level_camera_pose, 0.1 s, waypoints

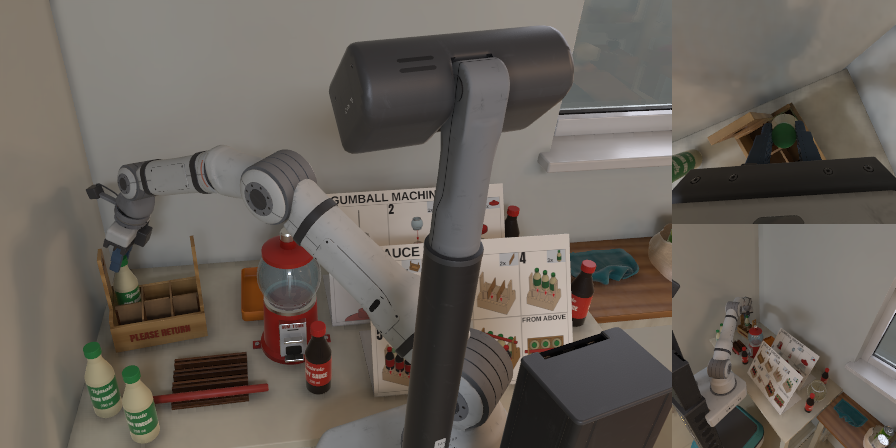R -459 774 1041, -37 92 7, 18 0 98, 28. Base. Camera 943, 1 54 84, 100 -1 0
R385693510463592507518500598028 B500500500

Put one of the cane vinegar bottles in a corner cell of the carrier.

R385694510463593507518500598040 B499500500
